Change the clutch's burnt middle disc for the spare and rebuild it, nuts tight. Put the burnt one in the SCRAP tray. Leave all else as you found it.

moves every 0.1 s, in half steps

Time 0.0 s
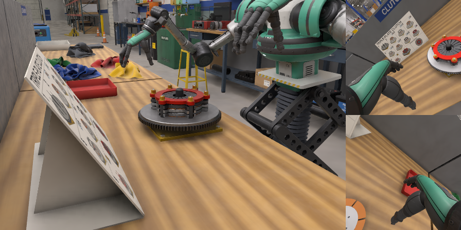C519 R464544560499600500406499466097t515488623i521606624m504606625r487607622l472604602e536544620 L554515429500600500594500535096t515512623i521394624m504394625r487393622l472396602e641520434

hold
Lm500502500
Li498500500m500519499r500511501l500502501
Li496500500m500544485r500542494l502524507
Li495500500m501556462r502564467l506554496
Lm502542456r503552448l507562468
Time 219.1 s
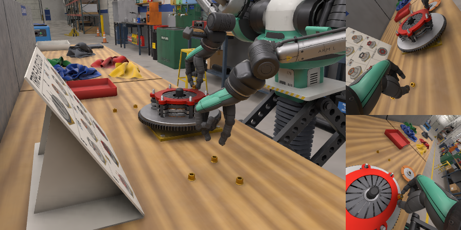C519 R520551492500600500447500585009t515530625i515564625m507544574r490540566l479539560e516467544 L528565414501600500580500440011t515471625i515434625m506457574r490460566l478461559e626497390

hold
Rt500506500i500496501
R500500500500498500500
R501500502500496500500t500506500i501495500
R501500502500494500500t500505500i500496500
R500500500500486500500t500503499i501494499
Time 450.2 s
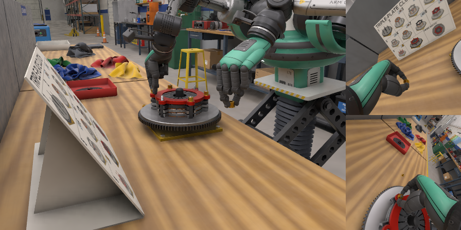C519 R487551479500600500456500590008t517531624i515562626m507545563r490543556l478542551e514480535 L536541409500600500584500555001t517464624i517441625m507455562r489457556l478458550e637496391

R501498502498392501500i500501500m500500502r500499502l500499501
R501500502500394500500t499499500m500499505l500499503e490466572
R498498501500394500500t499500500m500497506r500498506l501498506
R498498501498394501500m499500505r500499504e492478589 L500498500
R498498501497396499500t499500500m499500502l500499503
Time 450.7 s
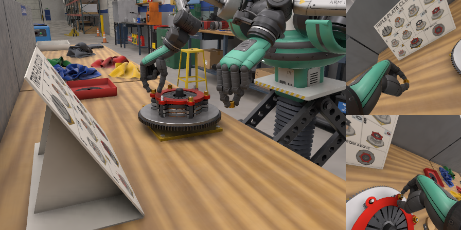C519 R487551479500600500401500512009t516530625i516564626m507543568r490541561l479539556e511471555 L536541409500600500584500555001t517464624i517441625m507455562r489457556l478458550e637496391

R499498503497398499500m500500502r500500502l500500502e495502594
R498498501498398501500m500500502
R497498499498400501500m500500502r500500502l501500502e501514580
R496500500497406499500m500500502r500500502
R496498500497416499500m500500502l500500502
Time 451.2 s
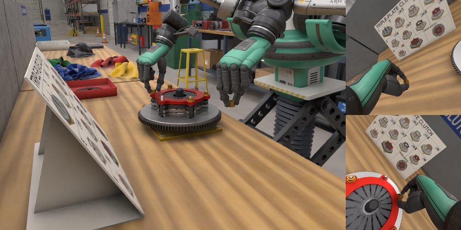C519 R487551479500600501431501428009t515530624i516564626m506543571r490541564l479539558e510474577 L536540409500600500584500555001t517464624i517441625m507455562r489457556l478458550e637496392

R496500500497424499500m500500502r500500502
R495498498497428499500m500500502
R496498497497430499500m500500502e487564518
R497500499499428498500e483590511
R496502502501420497500e483598489
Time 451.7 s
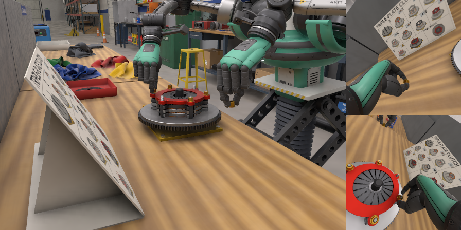C519 R487550478499600501492500400009t515530624i516563626m507543574r490541566l478539560e508488583 L536541409500600500584500555001t517464624i517441625m507455562r489457556l478458550e637496391

R496502502499410498500
R500502500497402499500
R502502499497398499500
R503500496500394500500e492516399
R503500496500394500500
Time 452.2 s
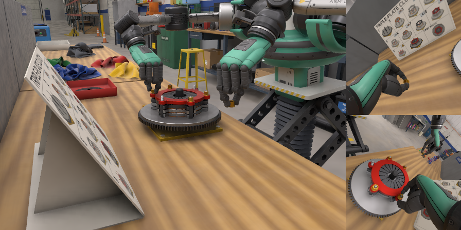C519 R487551478500600500573500431009t515530624i516563626m507543574r490541566l478539560e505501566 L536541409500600499584500555001t517464624i517441625m507455562r489457556l478458550e637496391

R504500498501394502500e508492379
R504500498501392502500
R502498499501392502500
R503500501501394502500e538486390
R503498501502402504500e538464411
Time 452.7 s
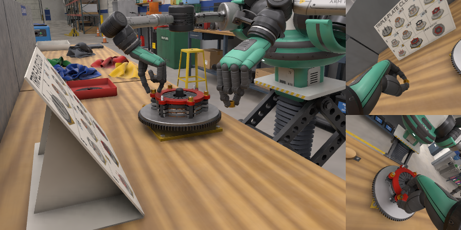C519 R487551478501600498598499522009t515530624i516563626m507543574r490541566l478539560e510500536 L536541409500600500584500555001t517464624i517441625m507455562r489457556l478458550e637496391

R501496502503412505500e536450432
R499496503502432504500e530456451
R499496503501464502500
R498498501501488502500
hold
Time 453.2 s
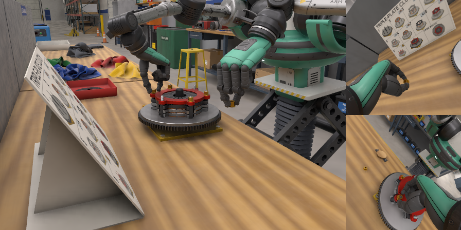C519 R488551478500600500576500565009t515530624i516563626m507543574r490541566l478539560e516492526 L536541409500600500584500555001t517464624i517441625m507455562r489457556l478458550e637496391

R498500501
hold
Rt500502500i500497500
Rt499505500i500494500 Lt502487496
R501500502500502500500t500505500
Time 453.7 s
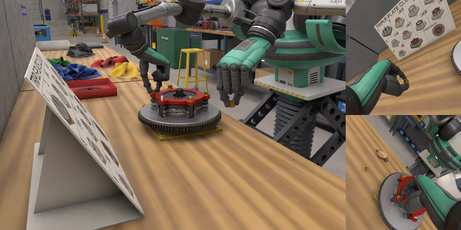C519 R487551478500600500576500565005t515532625i516560626m507543574r490541566l478539560e516492526 L536541409500600500584500555001t517464624i517441625m507455562r489457556l478458550e637496391

R500500500500504500500t500505500i501494500
R500498500500506500500t500501500
R500498500500512500500t500506498i501493498m500500499l500500499
R498500501500524500500t501512496i502488495m500500497r500500497l501500497e492512514
R498500501500554500500t502516495i503485494
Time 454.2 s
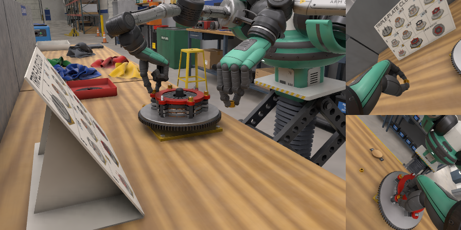C519 R487551478500600500585500553002t515534624i516557626m507543572r490541564l479539558e515493527 L536541409500600500584500555001t517464624i517442625m507455562r489457556l478458550e637496391

R498500501500586500500m500500497
R498500501500604500500i502484494m500500497r500500497l501500498
R497498504499608498500m500500497l501500498
R497498504499608498500t505514495m500500497r500500497l500500498
R498498501500608500500i502485494m500500497r499500497l500500498e480484621
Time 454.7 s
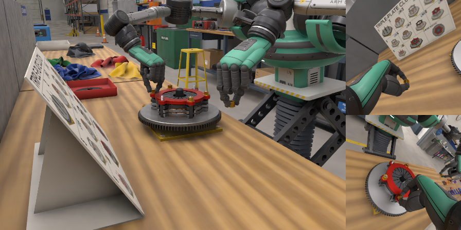C519 R487551478500600501593501463000t513535624i516557626m507544568r491541560l479539555e506493550 L536541409500600500584500555001t517464624i517442625m507455562r489457556l478458550e637496391

R498496501500606500500
R498496501497604499500m500500497r500501497l500501498e502468606
R499496503497598499500
R501496502497594499500
R501496502498586501500t504514496m500501498r499501498l500501499e520442548 Le500498500
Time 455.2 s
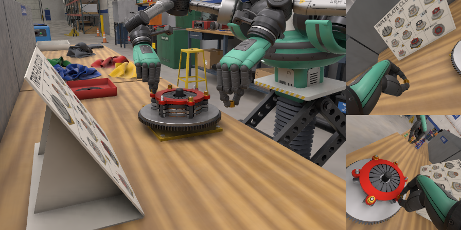C519 R487551478500600501528500404001t514535624i516557626m507544565r490541557l479540552e507485575 L536541409500600500584500555001t517464624i517442625m507455562r489457556l478458550e637496391

R501496502498580501500
R501496502500576500500e526424506
R504496498500572500500
R504496498500564500500
R504496498500554500500
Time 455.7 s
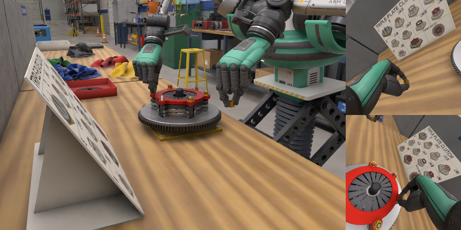C519 R487551479501600500465500406002t514534624i516557625m507545563r490542556l478541552e514464573 L535541409500600500584500555001t517464624i517442625m507455562r489457556l478458550e637496391

R504496500501548502500e546422438
R504496500501550502500e534450454
R503498501500554500500t506515495r500501500l500501499e517478472
R503498501500558500500e497506490
R504498500503570501500e480526497
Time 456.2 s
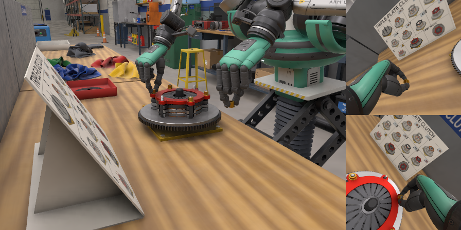C519 R487551479501600500425500434002t513535624i516557625m507545563r490543556l478542551e520454564 L535541409500600500584500555001t517464624i517442625m507455562r489457556l478458550e637496391

R504498500503584501500e468544488
R504498498501594502500e463558475
R504498498501598502500e475548450
R504498498502602499500
R504498498502606499500e494538419
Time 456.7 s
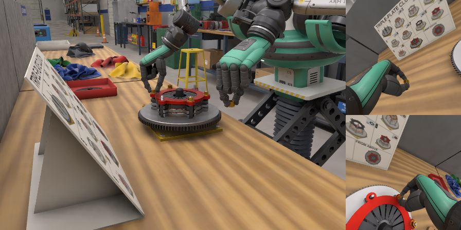C519 R487551479500600499401500517002t514535624i516557625m507545563r490543556l478542551e514465555 L536540409500600499584500555001t517464624i517442625m507455562r489457556l478458550e637496391

R504498498504608500500e488562424
R504500498504610498500
R504500498502610499500
R503498496503608501500e517536427
R504500498504608498500
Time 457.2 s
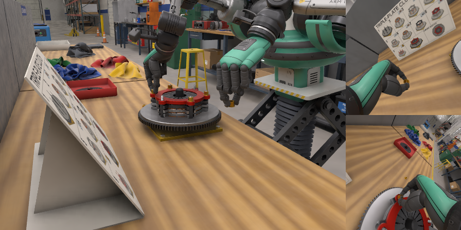C519 R487551479500600500461500592002t515535624i516558626m507545563r490543556l478542551e514479536 L536540409500600499584500555001t517464624i517442625m507455562r489457556l478458550e637496391

R504498498502602499500
R502500499502566499500
hold
hold
hold
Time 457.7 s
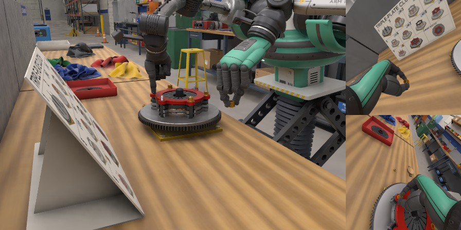C519 R487551479500600500499500600002t516535624i516558626m507545563r490543556l478542551e515485530 L536541409500600500584500555001t517464624i517442625m507455562r489457556l478458550e637496391

Rt503511497i502489497
R500498500500496500500t501504499i501496499
R500498500500486500500t500499500i500501500
R501500502500472500500t500499500
R501500502498440501500t500498500i500501500
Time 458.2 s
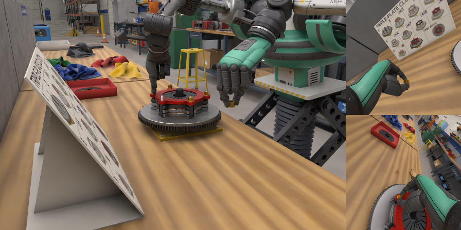C519 R487551479500600500483500598005t516533625i516560626m507545563r490543556l478542551e515484531 L536541409500600500584500555001t517464624i517442625m507455562r489457556l478458550e637496391

R500498500498410501500t500498500i500502500
R501498502498396501500t499496499i499504499e492452555
R501498502500394500500t500497500i499503499
R500498500500394500500
R498496501498394501500m500499505r500499504l500499501e488474582
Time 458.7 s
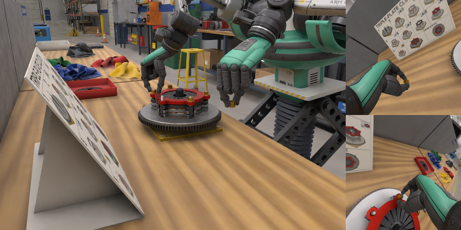C519 R487551479500600500409500542010t516529624i515564625m507545563r490543556l478542551e512474546 L536541409500600500584500555001t517464624i517442625m507455562r489457556l478458550e637497391

R499498503498394501500t499500500m500499504l501498505e492476589
R499498503498394501500m500498505r500497504l500498503
R498500501497396499500m499500506r500499505l501498505e494504592
R497500499497398499500r500499505l501499504
R496498500497402499500m500501504e500518578
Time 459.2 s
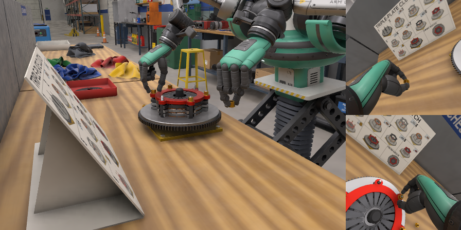C519 R487551479500600501414500450010t515530624i515565625m506543572r490540564l479539557e510472570 L536541409500600500584500555001t517464624i517442625m507455562r489457556l478458550e637496391

R496500502497406499500m500500502
R496498502497412499500m500500502r500500501l500500502e502518549
R496498500497420499500r500500501
R495498498497426499500
R496500497497428499500e487568521
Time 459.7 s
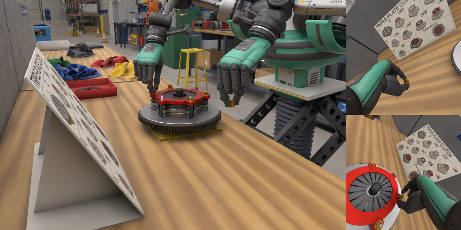C519 R487551479500600501473501404010t515530624i515565625m506543574r490540566l479539560e509479581 L536541409500600500584500555001t517464624i517442625m507455562r489457556l478458550e637496391

R497500499497428499500e483596514
R496502502499420498500e484600495
R496502502500410500500
R500502500500402500500
R501502497499398498500
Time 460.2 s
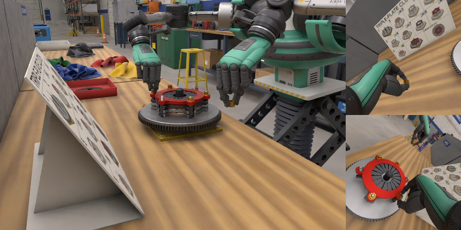C519 R487551479499600500550501414010t515530624i515565625m506543574r490540566l479539560e505499576 L536540409500600500584500555001t517464624i517442625m507455562r489457556l478458550e637496391

R503500496499396498500e493518401
R504500498500394500500
R504500498500392500500e511492380
R504502498500392500500
R502498499501392502500
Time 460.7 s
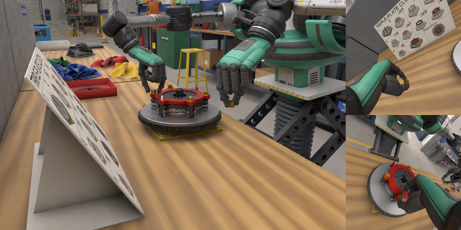C519 R487551478501600499600499493010t515530624i515565625m506543574r490540566l479539560e507501548 L536541409500600500584500555001t517464624i517442625m507455562r489457556l478458550e637496391

R503500501502394504500e537486393
R503498501502404504500e538464411
R501498502502414504500e537450430
R499496503502430504500e528458452
R499496503501462502500
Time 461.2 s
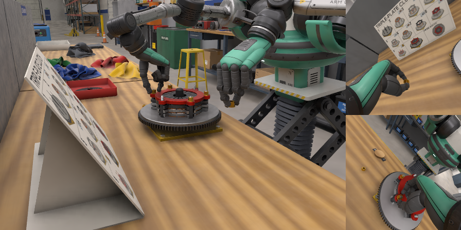C519 R488551478500600500577500564010t515530624i515564625m506543574r490540566l479539560e515493527 L536541409500600500584500555001t517464624i517442625m507455562r489457556l478458550e637496391

hold
R498500501
R500500500501500502500
hold
hold
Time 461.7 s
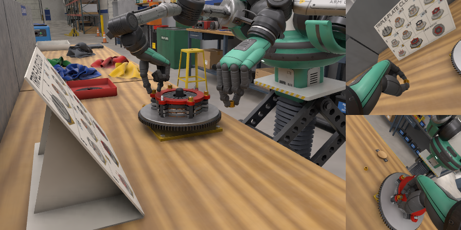C519 R488551479500600500576500565010t515530624i515564625m506543574r490540566l479539560e516492527 L536541409500600500584500555001t517464624i517442625m507455562r489457556l478458550e637497391

Rt500504500i500496500
R498500501500502500500t500505500
R498500501500504500500i501495500
R500500500500506500500t500499500i501495500
R500498500500514500500t500499500i500495500
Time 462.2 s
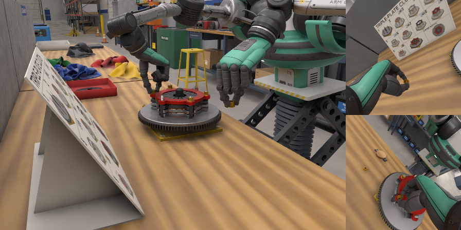C519 R487551478500600500578500563005t515532625i516559626m506543574r490540566l479539560e516493527 L536541409500600500584500555001t517464624i517442625m507455562r489457556l478458550e637497391

R500498500500528500500t500502500i500499500
R498500501500560500500t501508498i501495498m500500499r500500499l500500499
R496500502500590500500t501512497i502491496m500500497r500500497l501500497
R496498502500604500500i501490496
R499498503499608498500t502511497i501489496m500500497r500500497l501501497
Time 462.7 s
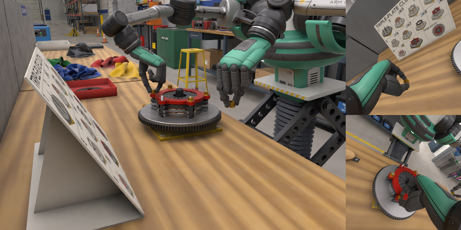C519 R487551478499600501600501499001t514535624i516558625m506543571r490540563l479539557e510493539 L536541409500600500584500555001t517464624i517442625m507455562r489457556l478458550e637497391

R499498503499608498500t503511496i502487495m500500497r500500497l501501497
R498496501499606498500t503512496i502487495m500500497
R498496501499604498500t504512496m500500497r500500497l500500498
R499496503498602501500m500500497r500501497l500500498e501470602
R499496503498596501500m500500497l500500498
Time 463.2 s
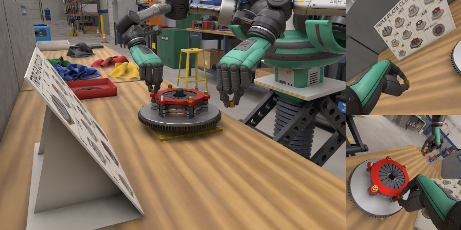C519 R487551478500600501557501418001t514535624i516558625m506544567r490541559l479540553e505489568 L536540409500600500584500555001t517464624i517442625m507455562r489457556l478458550e637496391

R501496502497590499500
R500496500497586499500m500500497r500501498l500501498e519444547 Le500502500
R500496500498580501500
R501496502500576500500e524428507
R504496498500570500500m500501498r500501499l500501499
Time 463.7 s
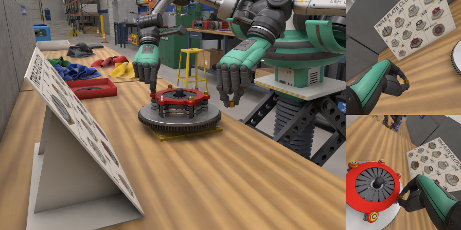C519 R487551479501600500486500401001t515535624i516558625m506544564r490542557l478541551e510474578 L536541409500600500584500555001t517464624i517442625m507455562r489457556l478458550e637496391

R504496498500562500500
R504494498501554502500
R502496499501552502500e548418434
R503496501501552502500e536450453
R503496501502552499500e517478472
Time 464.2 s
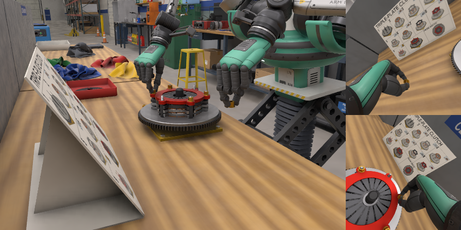C519 R487551479500600500440500420002t514535624i516558625m506545562r490542556l478542551e520454565 L536541409500600500584500555001t517464624i517442625m507455562r489457556l478458550e637496391

R502496499500542500500e504496486
R502496499501522502500
R502496499501506502500
hold
hold
